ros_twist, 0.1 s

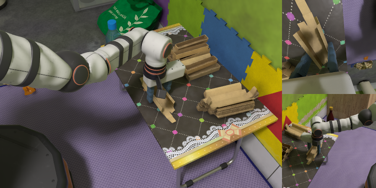R 459 -352 320, -5 5 -100, -76 65 6, 50. Camera -59 -529 959, 61 25 -75, 37 -93 -1

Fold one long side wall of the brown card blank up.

twist: {linear: {x: 0.020, y: -0.014, z: -0.003}, angular: {x: -0.08, y: -0.10, z: 0.01}}
gripper: {position: 0.040}
